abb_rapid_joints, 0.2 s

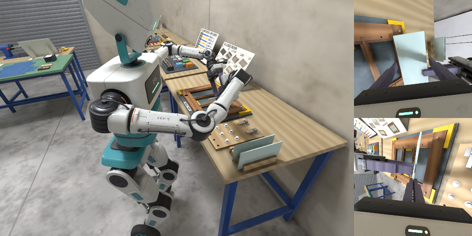R joints 76 -6 -68 62 -78 76 37, 422 226 136, -30 64 -71, 31 -64 -70, 3. L joints 77 88 -81 112 -58 55 37, 443 285 119, 31 -64 -71, 31 -64 71, 110. Torso joints 333. Base. Camera 379 -660 629, -18 79 -58, 98 17 -7
T_ROB_R: MoveAbsJ [76.3,-6.1,-67.6,62.3,-78.5,75.8,37.0], vmax, fine, tool0;
T_ROB_R: g_MoveTo 3.2;
T_ROB_L: MoveAbsJ [77.5,88.1,-80.8,111.6,-57.5,55.2,37.5], vmax, fine, tool0;
T_ROB_L: g_MoveTo 110.1;
Set_torso [332.7];
Set_base [0.0,0.0,0.0];

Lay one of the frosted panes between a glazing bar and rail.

T_ROB_R: MoveAbsJ [76.2,-6.0,-67.6,62.4,-78.4,75.7,36.9], vmax, fine, tool0;
T_ROB_R: g_MoveTo 0.0;
T_ROB_L: MoveAbsJ [77.0,87.2,-81.1,111.7,-58.3,54.0,38.0], vmax, fine, tool0;
Set_base [0.3,0.0,0.0];
